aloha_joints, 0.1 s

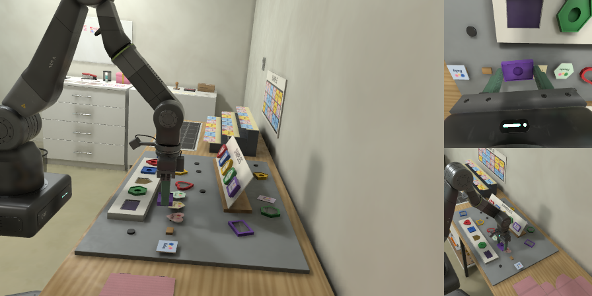R joints -2 37 100 0 43 -3, 496 -47 75, 1 0 -100, -10 99 0, 61. Torso joints 442. Base. Camera 602 -910 487, 4 96 -29, 99 -1 10
[-0.041, 0.648, 1.737, -0.001, 0.747, -0.059, 0.56, 0.442, 0.000, 0.000, 0.000]

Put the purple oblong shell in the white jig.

[-0.060, 0.578, 1.902, 0.004, 0.657, 0.018, 0.51, 0.442, 0.000, 0.000, 0.000]
